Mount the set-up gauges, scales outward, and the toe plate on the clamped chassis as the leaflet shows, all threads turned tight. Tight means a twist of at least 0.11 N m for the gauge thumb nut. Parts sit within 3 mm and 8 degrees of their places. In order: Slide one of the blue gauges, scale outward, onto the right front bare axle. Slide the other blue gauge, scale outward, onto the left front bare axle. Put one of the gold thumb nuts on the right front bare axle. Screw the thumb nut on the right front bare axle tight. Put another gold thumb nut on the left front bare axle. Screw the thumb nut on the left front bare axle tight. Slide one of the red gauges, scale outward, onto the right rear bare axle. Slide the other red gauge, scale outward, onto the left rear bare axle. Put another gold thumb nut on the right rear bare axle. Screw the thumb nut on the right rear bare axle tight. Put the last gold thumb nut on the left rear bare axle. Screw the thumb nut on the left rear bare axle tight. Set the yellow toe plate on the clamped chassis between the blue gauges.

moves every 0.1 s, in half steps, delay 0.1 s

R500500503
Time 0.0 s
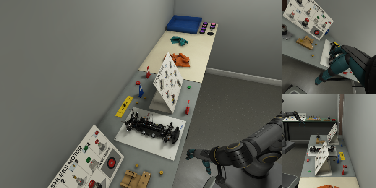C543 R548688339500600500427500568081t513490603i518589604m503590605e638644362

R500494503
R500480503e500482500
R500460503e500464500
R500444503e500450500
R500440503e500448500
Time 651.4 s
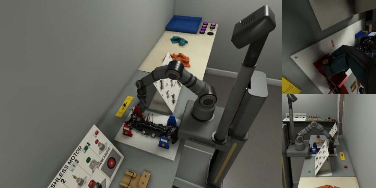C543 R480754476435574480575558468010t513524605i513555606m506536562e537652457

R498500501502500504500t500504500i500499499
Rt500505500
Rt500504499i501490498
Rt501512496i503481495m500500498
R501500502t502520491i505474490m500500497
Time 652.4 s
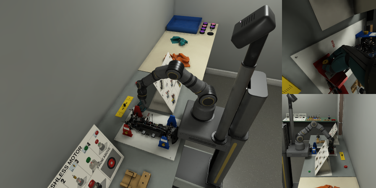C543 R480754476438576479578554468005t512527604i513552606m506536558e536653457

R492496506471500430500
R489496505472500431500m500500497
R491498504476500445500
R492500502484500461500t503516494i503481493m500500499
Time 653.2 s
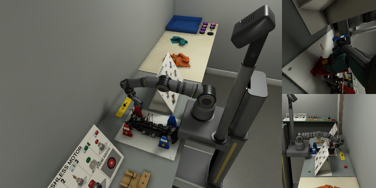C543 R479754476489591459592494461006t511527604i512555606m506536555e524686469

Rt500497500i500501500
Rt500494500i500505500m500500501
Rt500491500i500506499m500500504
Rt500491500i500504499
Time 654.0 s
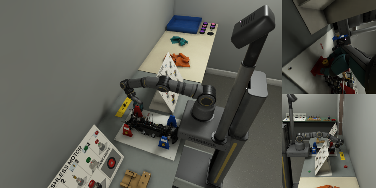C543 R479754476488590459592495462021t513515604i513561606m505536561e524686468

R508498498516500539500t500503500
R513498498522500556500t500504500
R514500498527500567500m500500501
R514502496531500570500i500497500
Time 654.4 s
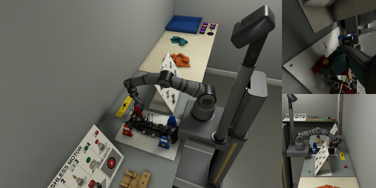C543 R479754476469589466591517462018t513517604i513560605m505536562e527670463

R510504498528500560500t500507500i500495500
R506504499521500545500t500504500i500495500
R504502500513502527500t500504500i500494500
Rt500504500i500494500
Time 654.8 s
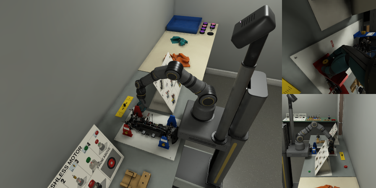C543 R479754476437575480577556468011t513522604i513556606m505536562e537652457

Ri500499500
Rt500504500
Rt500504500
Rt501506498i502488497m500500499
Rt501514495i503480493m500500497
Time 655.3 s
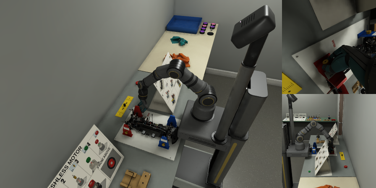C543 R480754476433572482573560469006t513527605i513554606m505536562e539650457

R499500503499500498500t502521491i504474489
R499498503494500487500m500500497
R497496504487500473500m500500497
R496496506480500452500
R494496507473500438500m500500497
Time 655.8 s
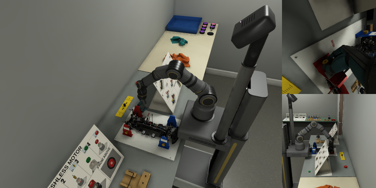C543 R479754475438576480577554467004t513528604i515553606m505536558e537652457

R493496508471500430500
R492498506472500431500
R491500504478498444500t504519493i502475489m500500498
R493500503484498461500t504514495i501480492
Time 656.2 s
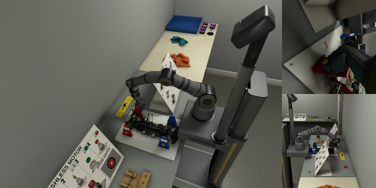C543 R479754476471590466591514461004t511529603i515553606m505536556e527671463

R496500502490500478500t502505499i500493498m501500500
Rt500499500i501500500m500500501
Rt500498500i501501500
Rt501498500i501501500
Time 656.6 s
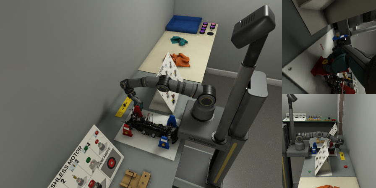C543 R479754476488591459592494461005t511528603i514555606m506536555e524686469

Rt501497500i501502500
Rt501494500i501505499m500500502
Rt501493501i499504499m500500504
Rt501495501i498503499m500500505
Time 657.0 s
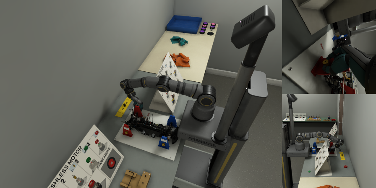C543 R479754476488590459592494461010t512524603i516558606m505536556e524686469

Ri498501500m500500504
R500498500501500502500i498500500m500500503
R503498501504500509500
R506498499508500523500i499499500
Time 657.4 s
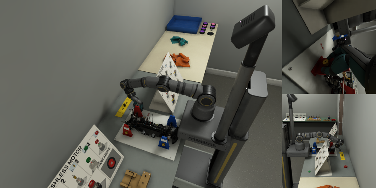C543 R479754476488590459592495461017t512519604i514560605m505536561e524686469

R510498498516500539500
R513498498524500555500
R513500498529500566500
R512502497529500570500t500502500i500497500e560384454
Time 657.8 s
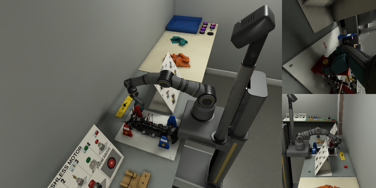C543 R479754476464588469590523462017t512519604i513560605m505536562e530663461

R512504497526500561500t500505500i500495500
R508504498521500545500i500494500
R504504500515500526500t500504500i500494500
Rt500504500i500494500
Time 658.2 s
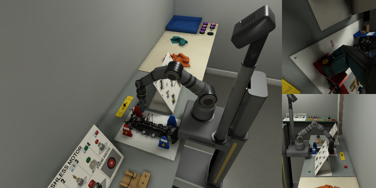C543 R479754476437575480576556467011t513523604i513556606m505536562e537652457

Ri500499499
Rt500504500i500500499
Rt500504499i501492498
Rt501511496i503482495m500500498
Rt502519493i504475491m500500497
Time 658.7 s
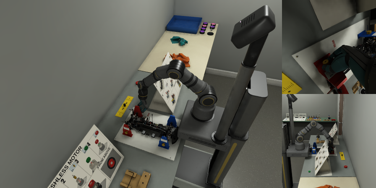C543 R480754476433572482574560469006t513527604i513553606m505536561e538651456

R499498503497500499500t502521492i504475490
R499496503494500487500m500500497
R498496505487500473500i502476489
R496496506480500454500t502520492m500500497
